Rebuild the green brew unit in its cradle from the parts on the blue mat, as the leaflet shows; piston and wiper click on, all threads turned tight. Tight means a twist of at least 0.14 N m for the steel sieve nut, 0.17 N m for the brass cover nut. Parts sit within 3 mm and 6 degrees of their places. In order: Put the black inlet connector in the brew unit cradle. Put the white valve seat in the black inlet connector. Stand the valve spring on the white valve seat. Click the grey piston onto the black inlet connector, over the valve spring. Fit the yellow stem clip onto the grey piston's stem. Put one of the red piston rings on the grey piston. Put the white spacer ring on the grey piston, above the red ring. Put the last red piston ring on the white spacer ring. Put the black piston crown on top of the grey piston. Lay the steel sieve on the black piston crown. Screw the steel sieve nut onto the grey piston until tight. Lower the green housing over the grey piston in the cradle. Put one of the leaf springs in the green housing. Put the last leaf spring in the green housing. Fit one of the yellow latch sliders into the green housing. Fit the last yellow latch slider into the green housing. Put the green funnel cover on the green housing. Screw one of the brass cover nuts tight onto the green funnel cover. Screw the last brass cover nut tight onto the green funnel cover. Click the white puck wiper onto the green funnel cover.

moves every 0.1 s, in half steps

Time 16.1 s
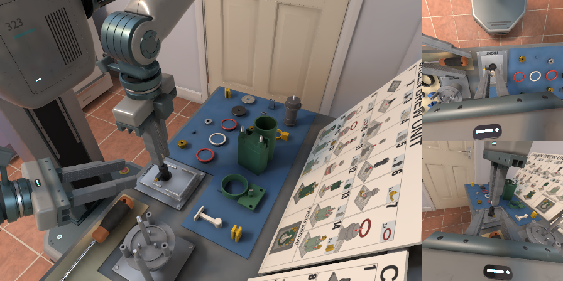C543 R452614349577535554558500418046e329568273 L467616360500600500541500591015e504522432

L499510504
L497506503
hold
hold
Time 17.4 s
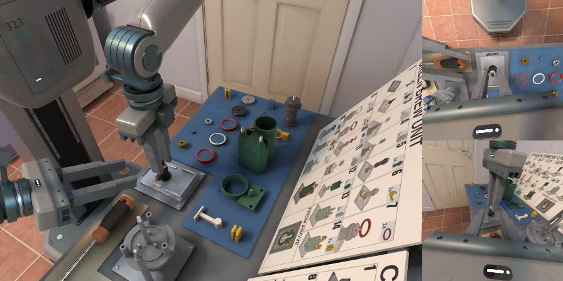C543 R452614349577535554558500418046e329568273 L466621360500600500541500591025e504525431

hold
hold
L499494504
L499474504
L504452507500502500500
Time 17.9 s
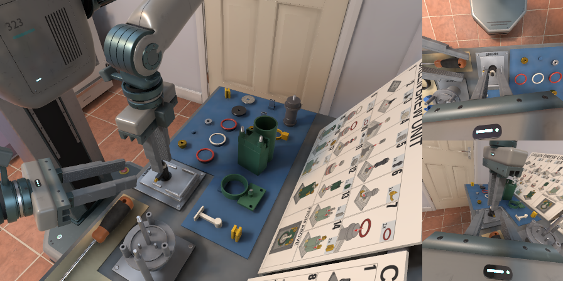C543 R452614349577535554558500418046e329568273 L466621360500600500541500591024e504525431

L524438519500506500500
L550440537500512500500
L576458556500518500500
L595476568500522500500
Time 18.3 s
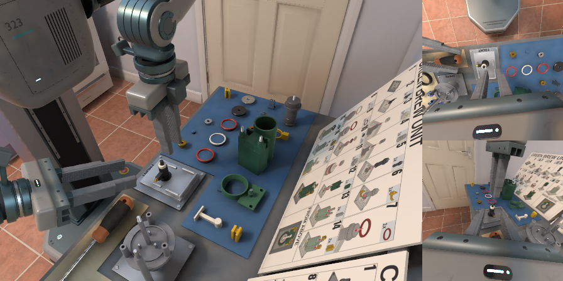C543 R452614349577534554558500418046e329568273 L473611364500600500546500589024e507521439

L605492577500526500500e543512599
L609498578500526500500
L609500580500526500500
L609500580501526498500
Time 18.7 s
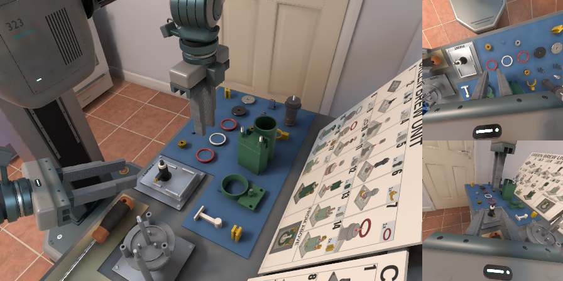C543 R452614350577535554558500418046e329568273 L491610377500600500559501581024e514523457

L609500580501526498500
L609500580501526498500
L609500578500526500500
L609500578500526500500e513522587
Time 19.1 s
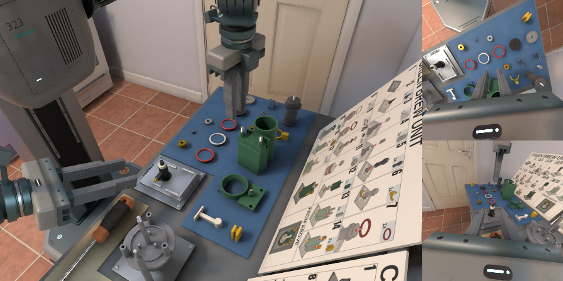C543 R452614350577535554558500418046e329568273 L511611391500600499572501570024e518528473

L611500578500526500500
L609498580501526498500
L609498580501526498500
L609498578501526498500
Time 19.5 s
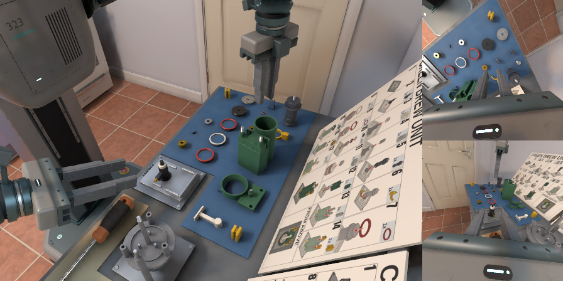C543 R452614350577535554558500418046e329568273 L529611404500600499581501558024e519531487

L609500578501526498500
L606506575501524498500
L584534563501520498500e504530532
L558562545501514498500e506534516
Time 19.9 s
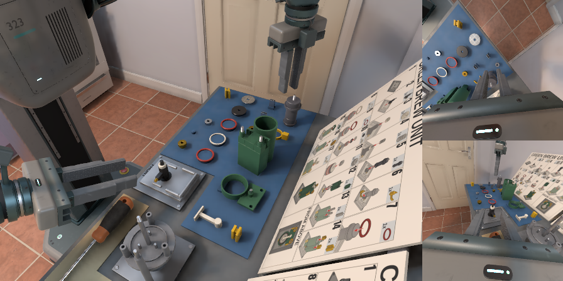C543 R452614350577535554558500418046e329568273 L546614416500600499588501547024e519536496

L530578525
L514572510
L503546503
hold
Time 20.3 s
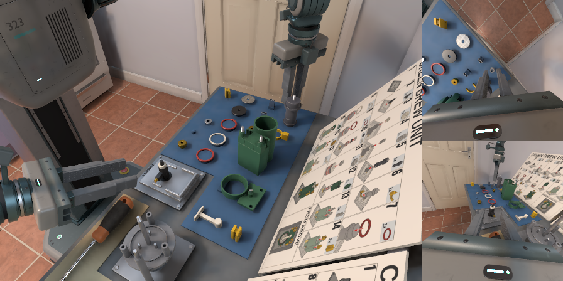C543 R452614350577535554558500418046e329568273 L549625418500600500589500545024e520541497

hold
L498498501500500500500
hold
hold
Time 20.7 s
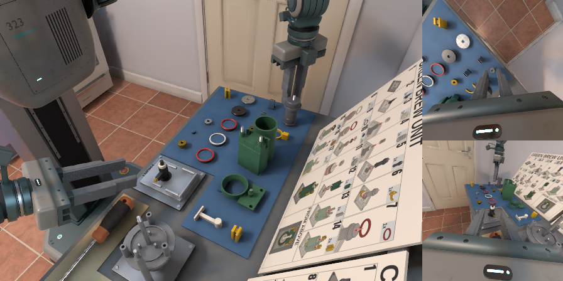C543 R452614350577535554558500418046e329568273 L548625418500600500589500545024e521542497

L498518499
L498534499
L498546501
L498540501
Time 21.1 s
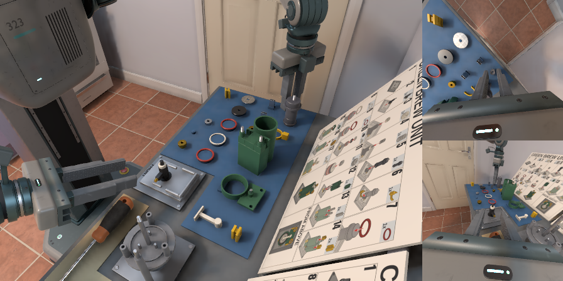C543 R452614350577535554558500418046e329568273 L548630417500600500589500545024e521544496

L498526501
L498512501
hold
hold
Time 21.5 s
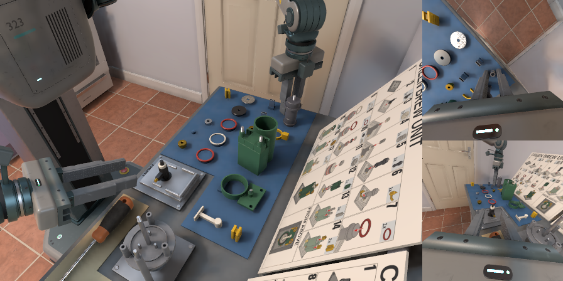C543 R452614350577535554558500418046e329568273 L548633417500600500589500545024e521546496

L499498502500500500485
hold
hold
hold
L498486501
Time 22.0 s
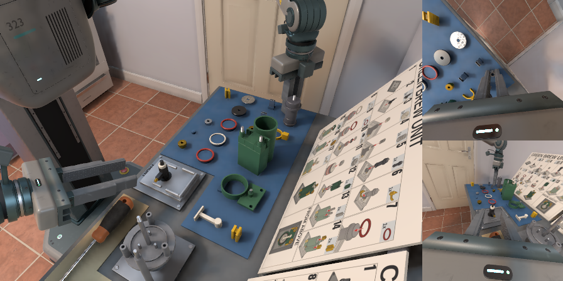C543 R452614350577535554558500418046e329568273 L548633417500600500589500545014e521546496

L498464501500500500490
L499430502
L499400502
L487386494e488442497
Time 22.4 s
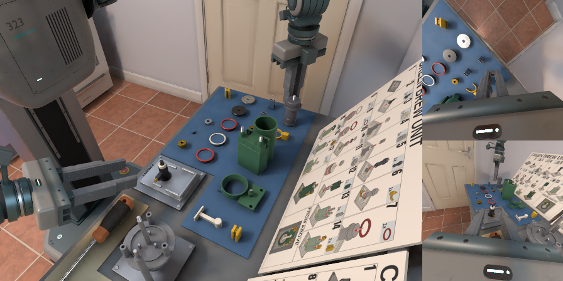C543 R452614350577535554558500418046e329568273 L548622417500600500589500545013e521542497

L468386481
L440410463
L414446443
L396478432
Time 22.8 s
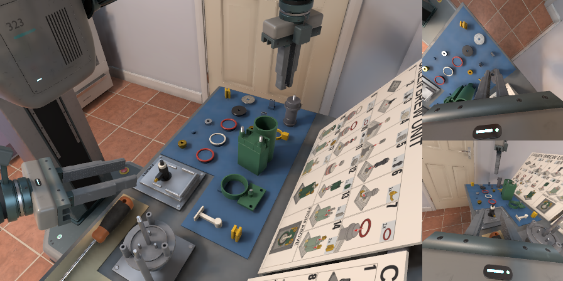C543 R452614350577535554558500418046e329568273 L538608411500600500589499545013e519533494

L390498426
L388504425e500484432
L386504425e497482427
L386504425e495482420
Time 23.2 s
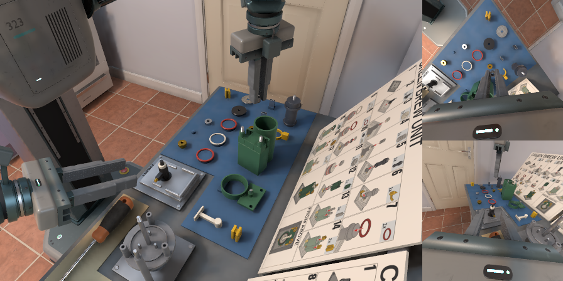C543 R452614350577535554558500418046e329568273 L520609398500600501589499545013e519530483

L386504425e492486415
L386504425e490488410
L386504425e485488405
L386504425e482488402
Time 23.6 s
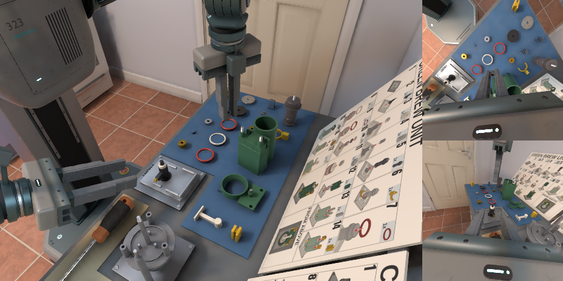C543 R452614350577535554558500418046e329568273 L502609384500600501589499545013e517527469

L386504425e476490398
L386506425e472492397
L387506427e467494395
L389504428e462494396
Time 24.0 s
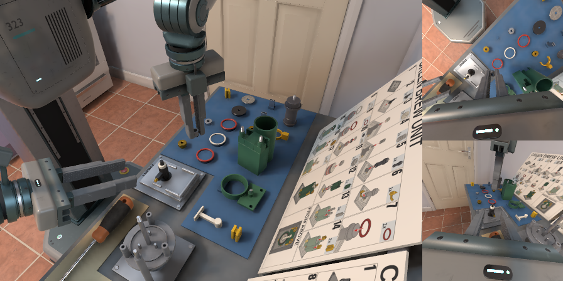C543 R452614350577535554558500418046e329568273 L485611373500600501589499545013e513525451

L394502431
L407506439
L428514453
L454516471
